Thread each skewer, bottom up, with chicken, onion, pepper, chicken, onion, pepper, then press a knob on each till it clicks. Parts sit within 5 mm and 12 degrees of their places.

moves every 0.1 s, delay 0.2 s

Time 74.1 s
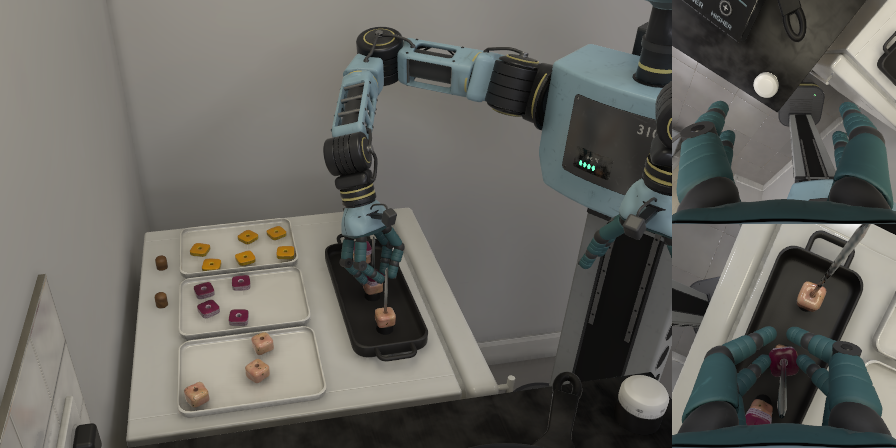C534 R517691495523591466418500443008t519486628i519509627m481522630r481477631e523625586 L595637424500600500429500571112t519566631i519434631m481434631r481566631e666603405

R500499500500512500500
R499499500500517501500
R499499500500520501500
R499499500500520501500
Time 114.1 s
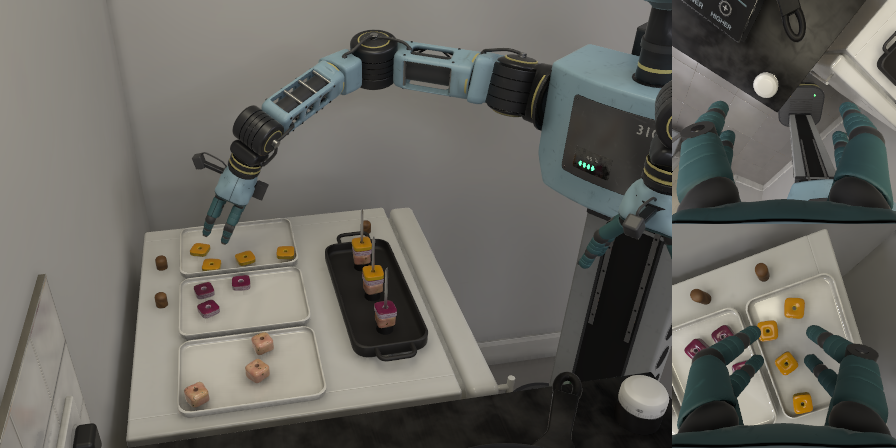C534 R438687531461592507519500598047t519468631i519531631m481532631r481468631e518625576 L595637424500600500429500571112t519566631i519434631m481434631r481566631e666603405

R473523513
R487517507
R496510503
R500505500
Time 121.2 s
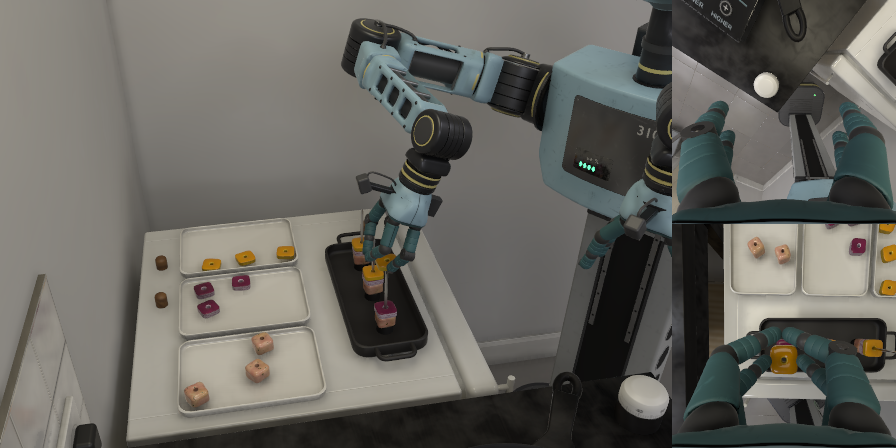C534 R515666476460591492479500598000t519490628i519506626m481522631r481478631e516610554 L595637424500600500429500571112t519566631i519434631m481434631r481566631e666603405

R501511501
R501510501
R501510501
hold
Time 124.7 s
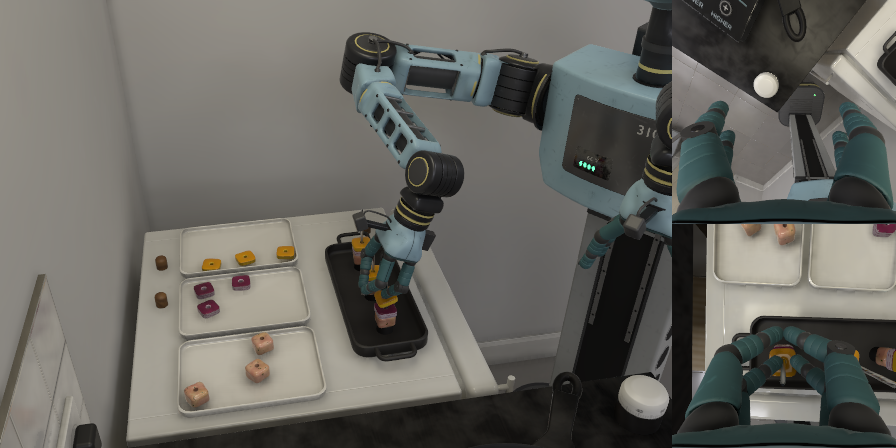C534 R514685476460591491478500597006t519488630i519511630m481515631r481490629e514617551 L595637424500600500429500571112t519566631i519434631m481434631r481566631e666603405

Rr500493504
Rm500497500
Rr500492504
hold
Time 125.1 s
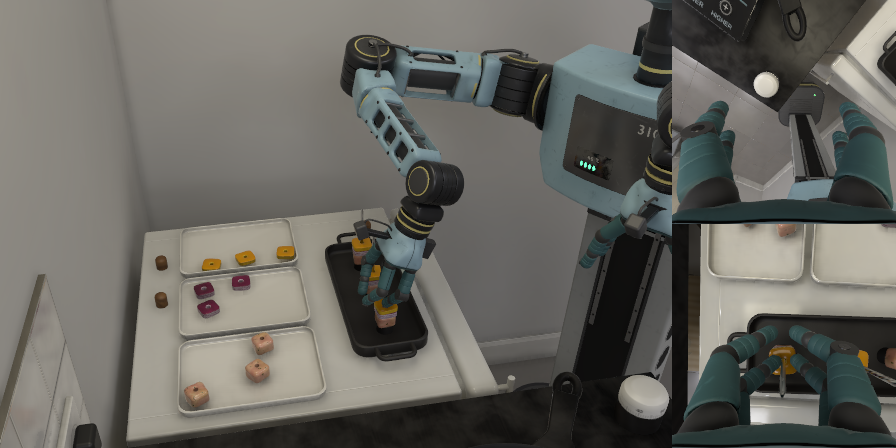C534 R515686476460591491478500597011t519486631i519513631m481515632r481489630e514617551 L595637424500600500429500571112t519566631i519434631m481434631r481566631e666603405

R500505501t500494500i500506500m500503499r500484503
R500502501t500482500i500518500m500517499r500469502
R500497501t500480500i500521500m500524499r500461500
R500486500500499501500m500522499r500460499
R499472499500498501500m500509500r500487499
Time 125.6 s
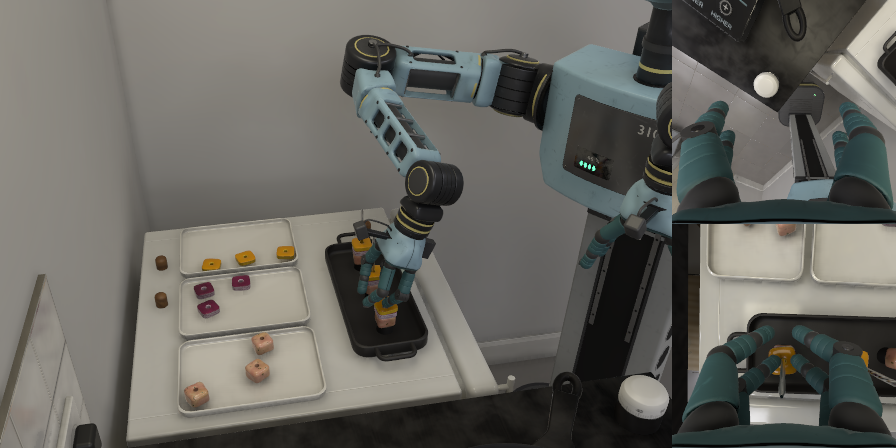C534 R515687476461592491478500597032t519475631i519523631m481523631r481479631e514618551 L595637424500600500429500571112t519566631i519434631m481434631r481566631e666603405

R493455496500494501500m500501500r500505500
R482447490500491500500r500512501
R464460480500486500500
R447483470500483500500r500505500
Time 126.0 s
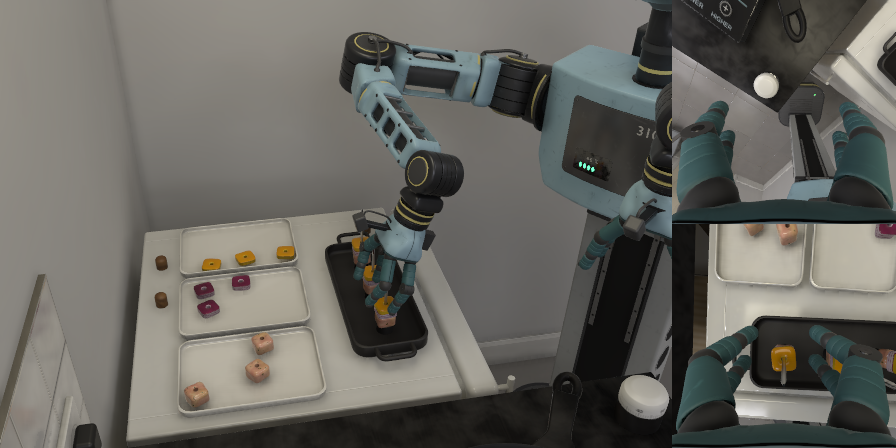C534 R513678475461591490474500597053t519465631i519535631m481536631r481458631e515614554 L595637424500600500429500571112t519566631i519434631m481434631r481566631e666603405

R436507464500480500500e499507485
R430521462500479501500e499511478
R429528463499479501500
R430530463499479501500
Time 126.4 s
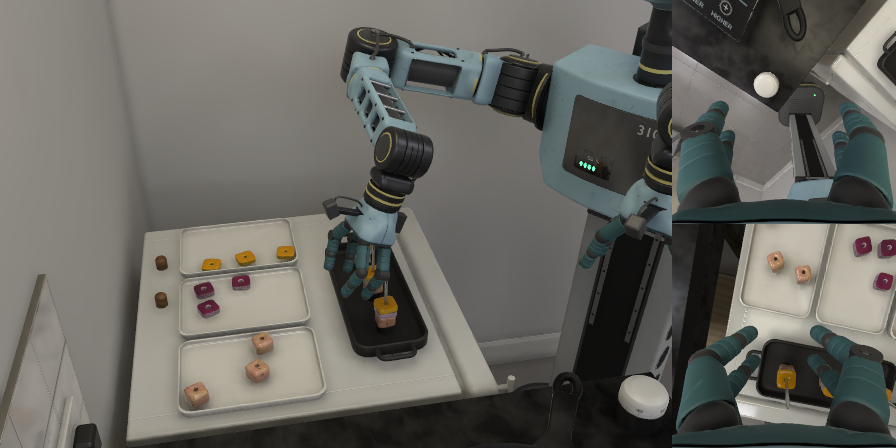C534 R498673466464592484458499591054t519465631i519535631m481536631r481464631e515615550 L595637424500600500429500571112t519566631i519434631m481434631r481566631e666603405

R432531464498481501500
R435532466498482502500
R447533473498486502500
R461532481499490502500
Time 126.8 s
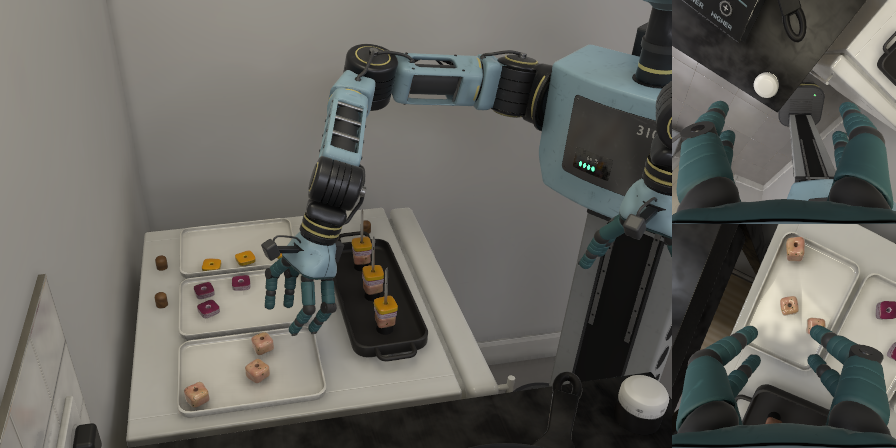C534 R476682454469592476439500579054t519465631i519535631m481536631r481464631e515622538 L595637424500600500429500571112t519566631i519434631m481434631r481566631e666603405

R478526489
R490519495
R497512499
hold
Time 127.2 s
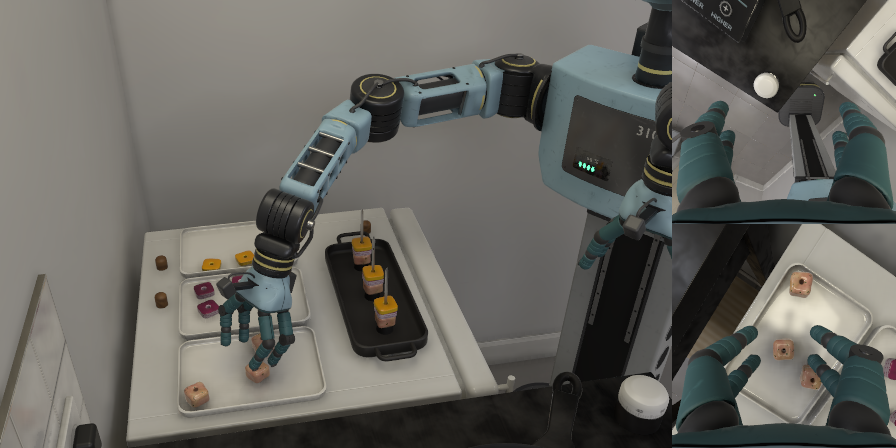C534 R463691448472592473431500572054t519465631i519535631m481536631r481464631e518629528 L595637424500600500429500571112t519566631i519434631m481434631r481566631e666603405

hold
hold
hold
hold
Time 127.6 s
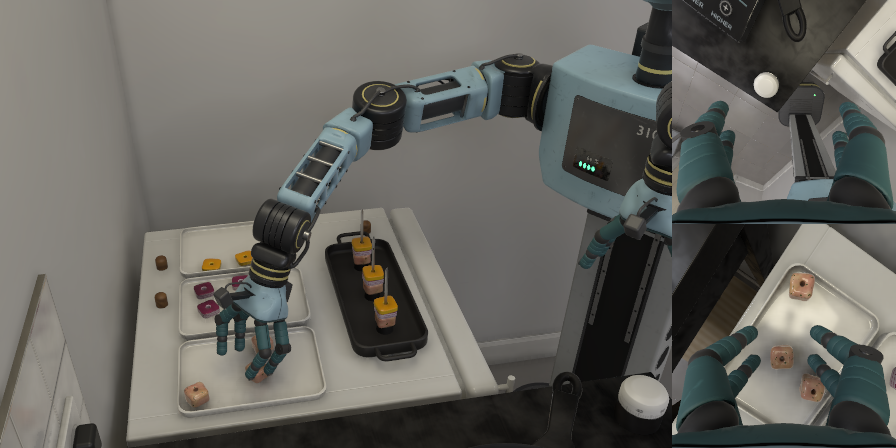C534 R463693448471592472430500572054t519465631i519535631m481536631r481464631e518629528 L595637424500600500429500571112t519566631i519434631m481434631r481566631e666603405

R503506501499499500500t500512500i500488500m500488500r500512500
R503512500
R503515500t500512500i500488500m500488500r500512500
R502514500t500512500i500488500m500487500r500513500
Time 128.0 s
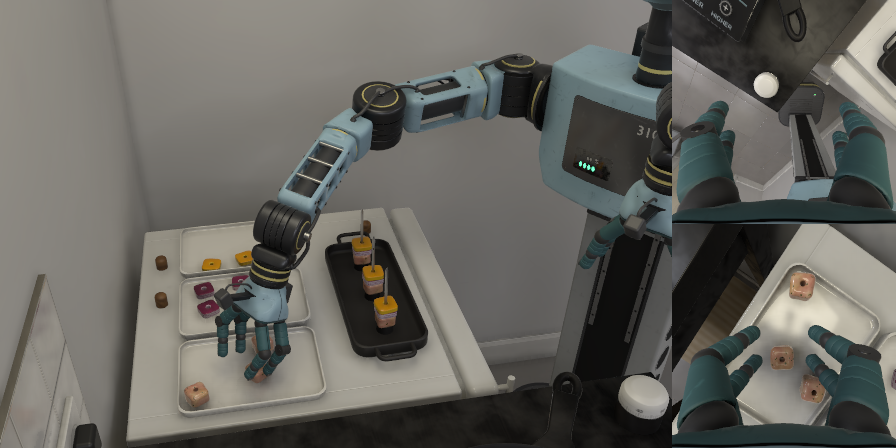C534 R463695448471591472430500572038t519474631i519528631m481528631r481472632e518630528 L595637424500600500429500571112t519566631i519434631m481434631r481566631e666603405

R502510501t500502499i500497499m500496499r500504499
R502507501t500504498i500493498m500492497r500509497
Rt500506497i500489496m500486495r500514495
Rt500508497i500487495m500483494r500517494
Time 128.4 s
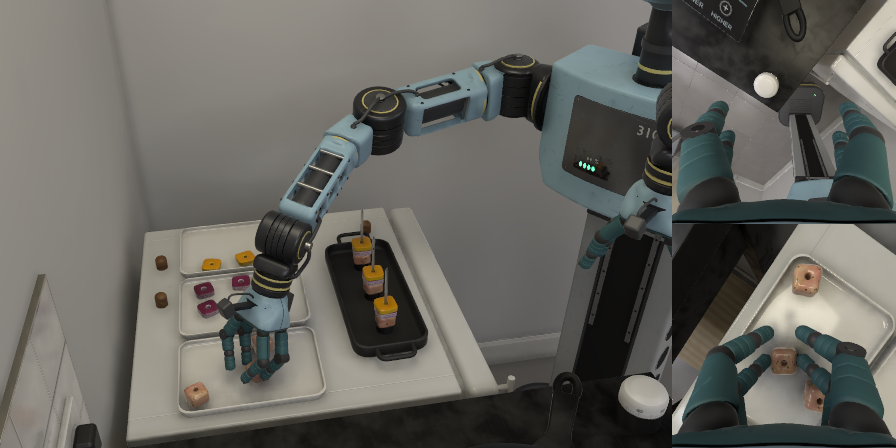C534 R463699447471591471430500571022t519481630i519519630m481522631r481478631e518632527 L595637424500600500429500571112t519566631i519434631m481434631r481566631e666603405

hold
Ri500496498
Ri500499500
Rr500515495
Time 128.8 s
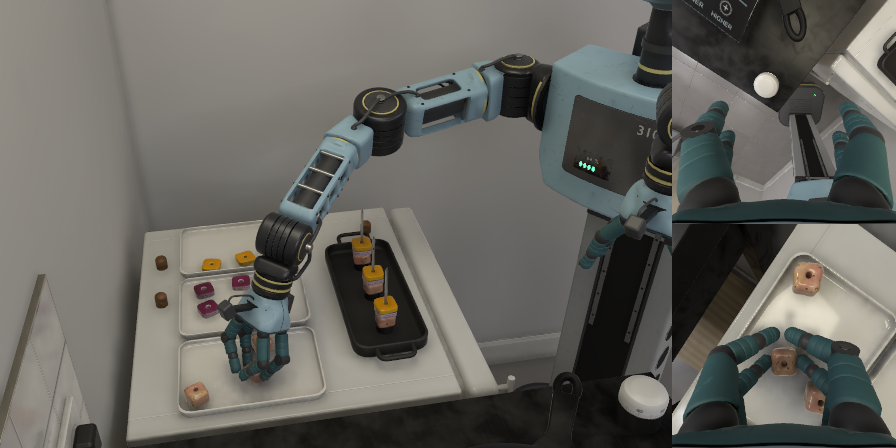C534 R463699447471591471430500571002t519489627i519507626m481521631r481479631e518632527 L595637424500600500429500571112t519566631i519434631m481434631r481566631e666603405

R501499501
R503489504500499500500
R506476509500497501500
R515462523500492501500
R526454540500486500500
R536453555500479500500
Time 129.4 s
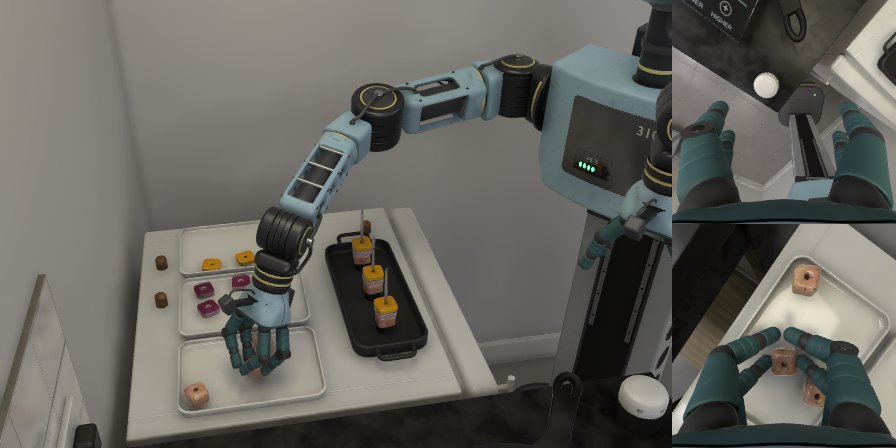C534 R465694449471591471428500569002t519489627i519507626m481521631r481479631e517629532 L595637423500600500429500571112t519566631i519434631m481434631r481566631e666603405

R542455564500474499500
R545457568500471499500
R547458569501469499500
R547459569501468499500
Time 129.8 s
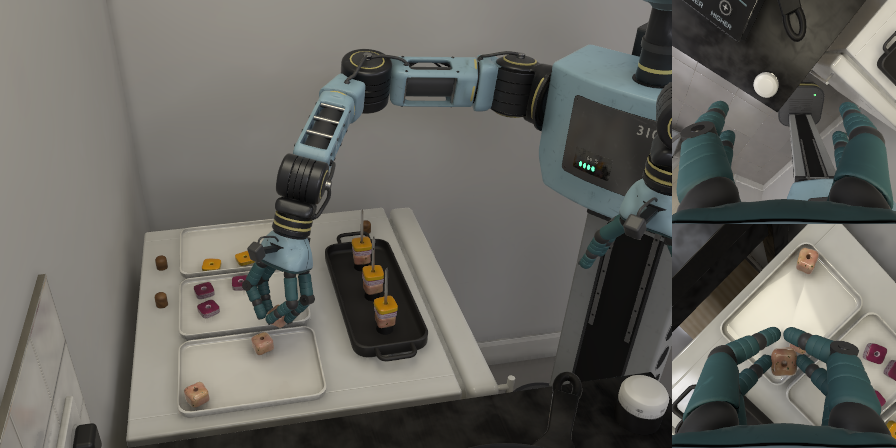C534 R476680467478591464414499550002t519489627i519507626m481521631r481479631e514623558 L595637424500600500429500571112t519566631i519434631m481434631r481566631e666603405

R548459570501467499500
R548461571501467499500
R549465572501468499500
R549474573501471499500
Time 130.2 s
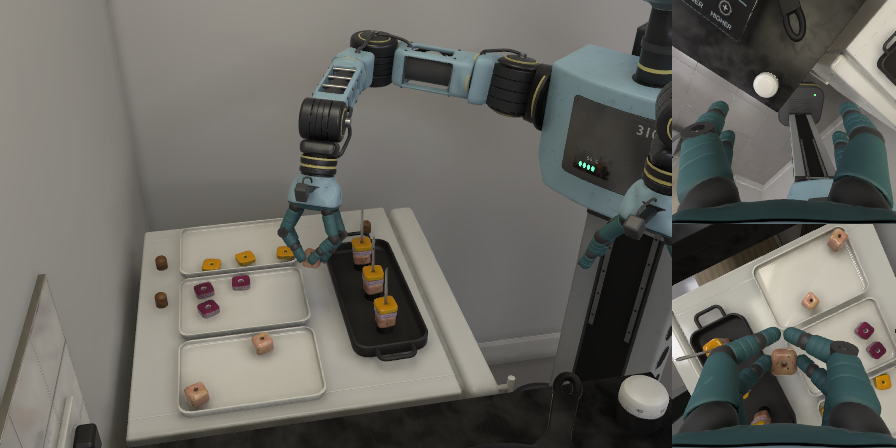C534 R491667488491591459402499519002t519489627i519507626m481521631r481479631e521623582 L595637424500600500429500571112t519566631i519434631m481434631r481566631e666603405

R548483572501474499500
R542494563501479499500e540519546 Le499500500
R533502550501484499500
R522508532501490499500
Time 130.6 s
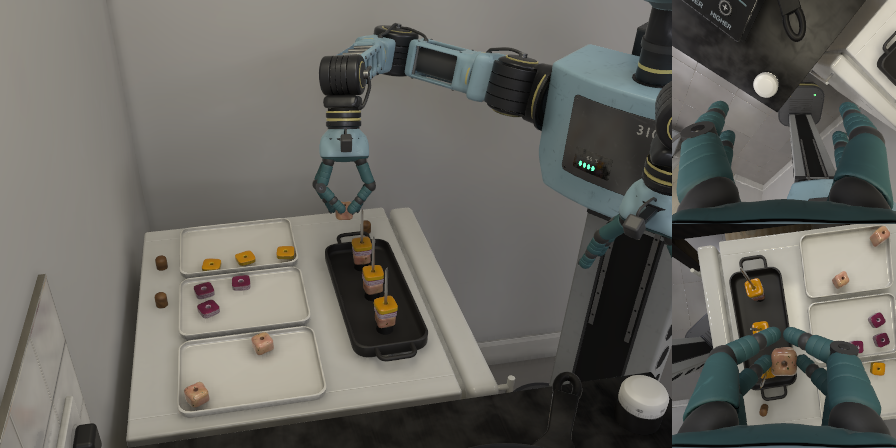C534 R506661509502591458400498491002t519489627i519507626m481521631r481479631e534628601 L595637424500600500429500571112t519566631i519434631m481434631r481566631e666603405

R512510517
R506508507
R503504502501499499500
hold
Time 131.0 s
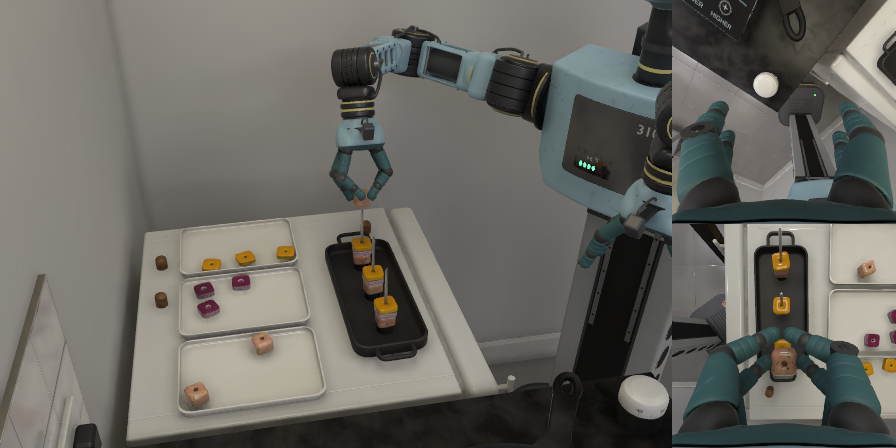C534 R511663517506591459402499482002t519489627i519507626m481521631r481479631e540631606 L595637424500600500429500571112t519566631i519434631m481434631r481566631e666603405

hold
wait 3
R501501499500501500500
R502503498
R502506498500502500500
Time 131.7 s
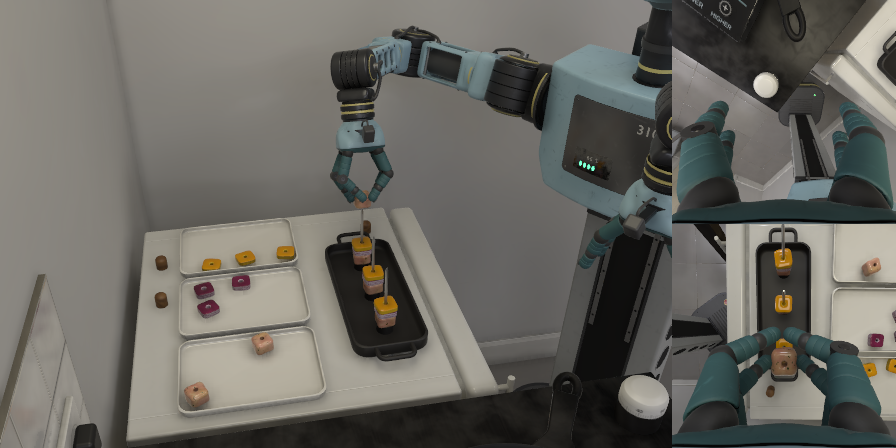C534 R511664517507591460402500482002t519489627i519507626m481521631r481479631e540631606 L595637424500600500429500571112t519566631i519434631m481434631r481566631e666603405

R502508499
R501511500
R501512500500500500500
R501512500
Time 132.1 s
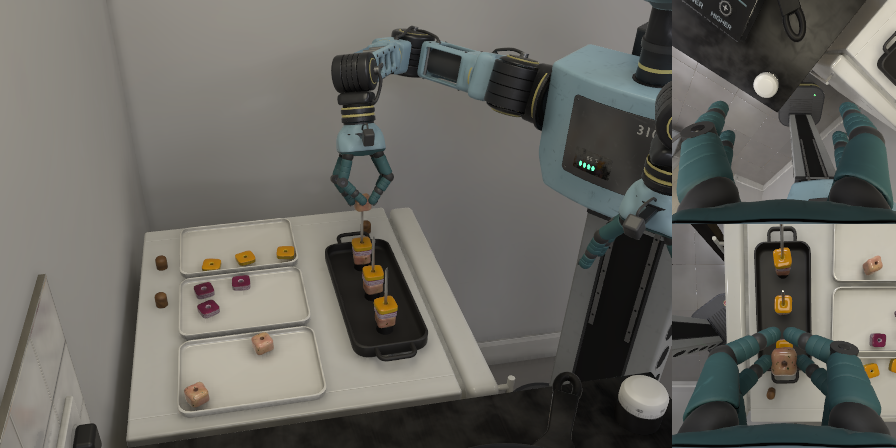C534 R512666517507591460401500484002t519489627i519507626m481521631r481479631e540631607 L595637424500600500429500571112t519566631i519434631m481434631r481566631e666603405

R501511500
hold
hold
hold
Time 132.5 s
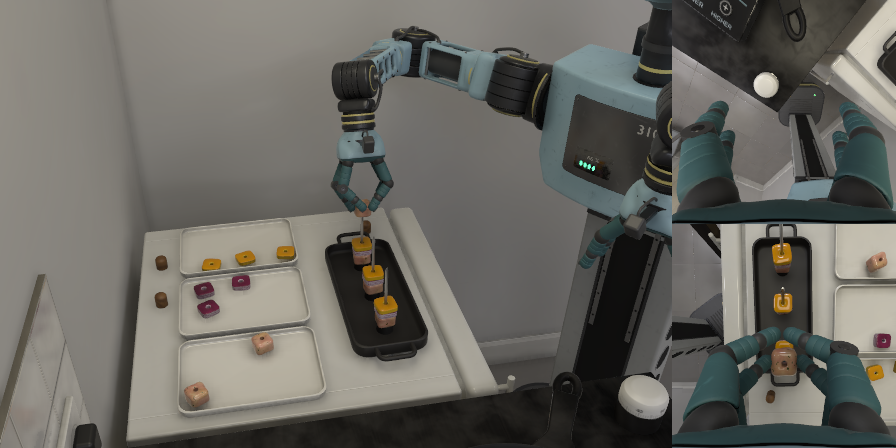C534 R512669516507591460401500483002t519489627i519507626m481521630r481479631e540631607 L595637424500600500429500571112t519566631i519434631m481434631r481566631e666603405

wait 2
R501500500t500499500i500501500m500486495r500514495
R501498500t500494502i500508502m500493498r500507498
R501493500t500487503i500516504m500502500r500498500
R501488500t500486503i500517504m500505500r500494500
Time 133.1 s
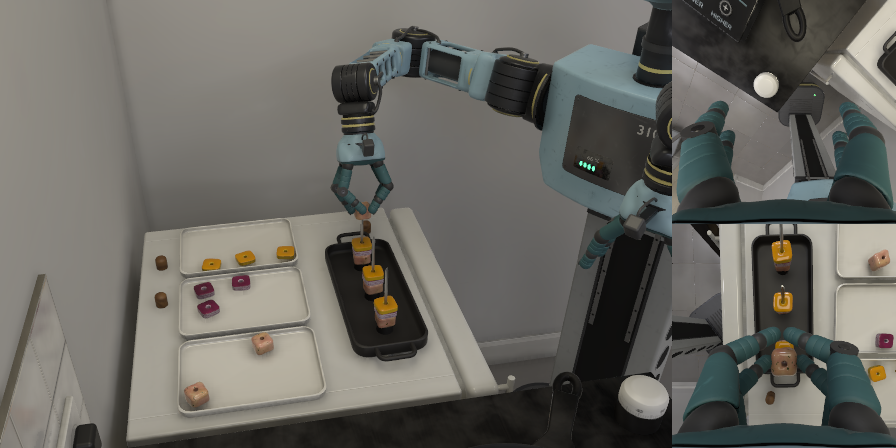C534 R512670516507591460401500483003t519489627i519508626m481521630r481479631e540631607 L595637424500600500429500571112t519566631i519434631m481434631r481566631e666603405

R501482500i500513503m500505501
R502481500r500495501
R501485500r500498500
hold
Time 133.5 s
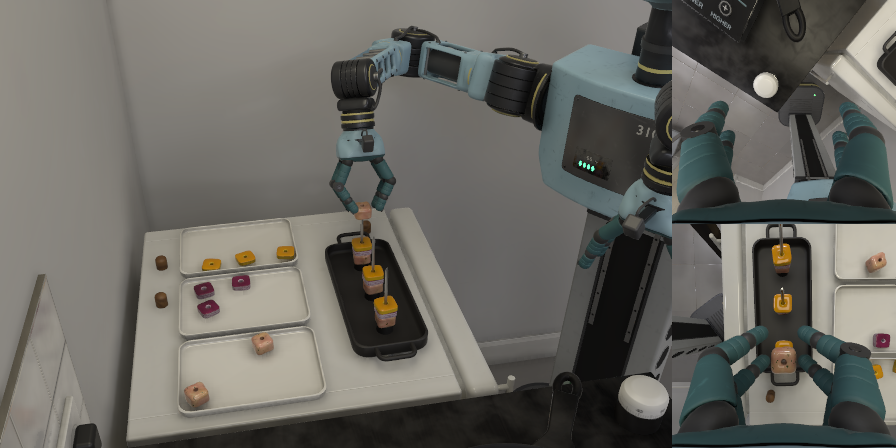C534 R511666516507591460401500483034t519474631i519525631m481526631r481474631e540631606 L595637424500600500429500571112t519566631i519434631m481434631r481566631e666603405

R501496500r500501500
hold
hold
hold
